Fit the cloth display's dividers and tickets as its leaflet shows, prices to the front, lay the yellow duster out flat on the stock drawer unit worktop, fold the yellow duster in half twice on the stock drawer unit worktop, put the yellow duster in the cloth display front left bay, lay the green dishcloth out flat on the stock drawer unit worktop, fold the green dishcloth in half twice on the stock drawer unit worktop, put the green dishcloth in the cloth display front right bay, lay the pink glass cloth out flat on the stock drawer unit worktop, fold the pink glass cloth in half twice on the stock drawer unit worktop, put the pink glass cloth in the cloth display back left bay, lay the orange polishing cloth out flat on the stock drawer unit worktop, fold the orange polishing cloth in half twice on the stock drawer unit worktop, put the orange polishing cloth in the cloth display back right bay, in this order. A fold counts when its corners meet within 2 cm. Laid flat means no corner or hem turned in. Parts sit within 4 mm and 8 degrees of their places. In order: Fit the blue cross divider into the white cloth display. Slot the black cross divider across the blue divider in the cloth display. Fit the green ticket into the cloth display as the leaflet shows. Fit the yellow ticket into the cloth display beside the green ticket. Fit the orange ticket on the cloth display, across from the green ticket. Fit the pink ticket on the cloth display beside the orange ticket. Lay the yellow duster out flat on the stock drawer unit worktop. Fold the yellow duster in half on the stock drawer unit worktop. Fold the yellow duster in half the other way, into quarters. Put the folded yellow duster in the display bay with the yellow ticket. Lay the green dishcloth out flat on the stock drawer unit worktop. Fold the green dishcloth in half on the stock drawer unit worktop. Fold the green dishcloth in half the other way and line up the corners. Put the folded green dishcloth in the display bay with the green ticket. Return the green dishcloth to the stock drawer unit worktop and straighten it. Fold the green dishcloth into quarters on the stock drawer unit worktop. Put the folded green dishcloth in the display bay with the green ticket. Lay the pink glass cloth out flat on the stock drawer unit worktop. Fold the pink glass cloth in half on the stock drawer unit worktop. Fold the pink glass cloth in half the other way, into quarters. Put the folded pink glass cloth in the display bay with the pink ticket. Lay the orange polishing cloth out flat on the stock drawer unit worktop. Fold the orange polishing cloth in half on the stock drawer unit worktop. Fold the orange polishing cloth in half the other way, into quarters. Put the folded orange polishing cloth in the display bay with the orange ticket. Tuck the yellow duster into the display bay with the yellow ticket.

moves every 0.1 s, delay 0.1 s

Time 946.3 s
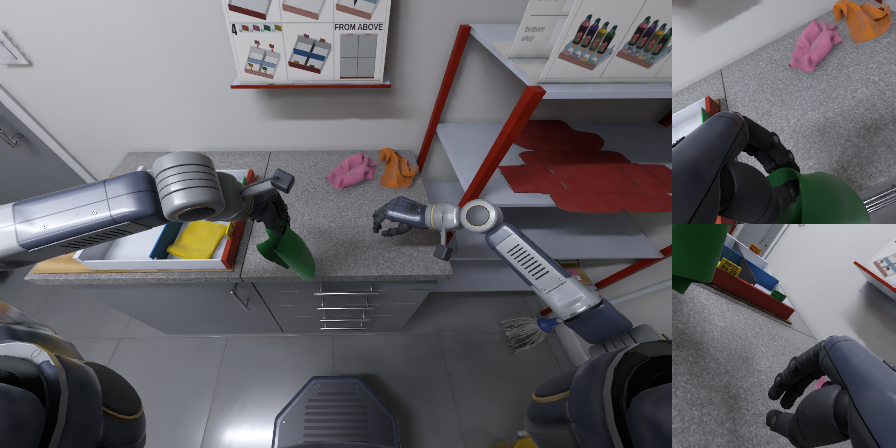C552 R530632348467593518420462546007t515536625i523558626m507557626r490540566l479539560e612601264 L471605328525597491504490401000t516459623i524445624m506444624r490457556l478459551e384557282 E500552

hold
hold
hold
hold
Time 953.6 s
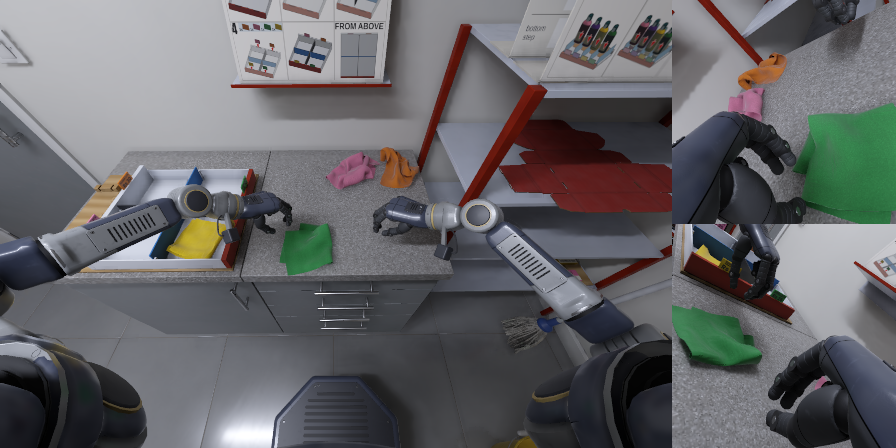C552 R531632348467593518419462546007t515536625i523558626m507557626r490540566l479539560e612601264 L460636353519597513420523445030t515476625i524431625m506431625r490460566l478461560e382574275 E500552

hold
hold
hold
hold
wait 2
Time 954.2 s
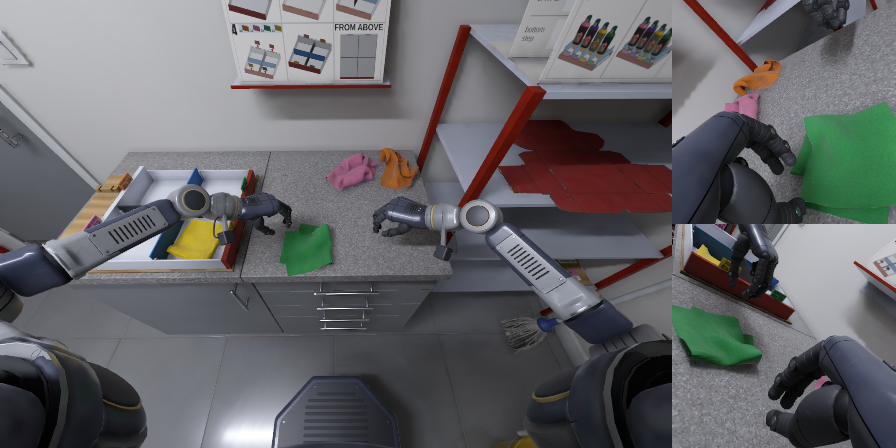C552 R530632348467593518420462546007t515536625i523558626m507557626r490540566l479539560e612601264 L460636353519597512419523447030t515476625i524431625m506431625r490460566l478461560e382575274 E500552

hold
R491500500500498499500t500499500m500501500 L496496496t500499500i500501500m500501500
R481500502499496497500t500497500i500502500m500503500 L491493493500499500500m500501500
R473500504498494496500i500503500m500503500 L485490492t501494498i499503499m500503499
R467500506498492495500m500503500 L482488490501499500500t500497500i500503500m500503500
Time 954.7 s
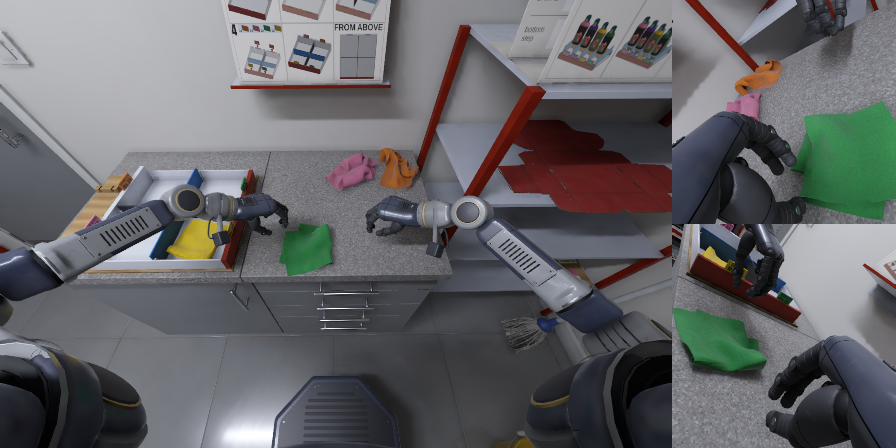C552 R525632348469594516417465543010t515534625i523559626m507559625r490540566l479539560e611600269 L457634351519597512419523446028t515475624i524431625m506432625r490460566l478461560e381574272 E500552

R464500506498491495500t500497500i500503500m500503500e485487541 L481487489501498499500t500495499m500502499
R464501506498492494500e482486541 L482487489t500500501m500502501
R464501505498492495500t500496500i500503500m500504500e478487538 L483488489500499500500t500498500i500501500m500501500
R464502504499491495500t500498500m500502500 L484489489500499500500t500493498i499504499m500504499r500500498l501500498
